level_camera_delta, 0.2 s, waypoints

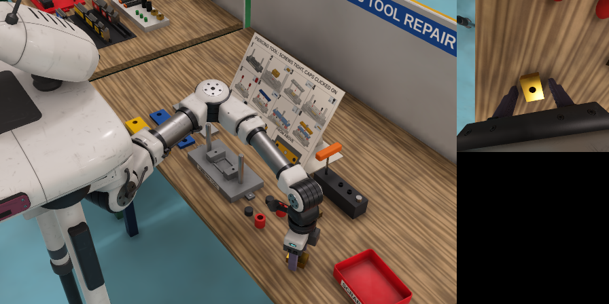R 171 1121 867, 0 100 0, 45 0 89, 62. Base. Camera 1140, 0 66 75, 100 1 0

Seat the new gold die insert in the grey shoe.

R500500500500500500460 B500500500
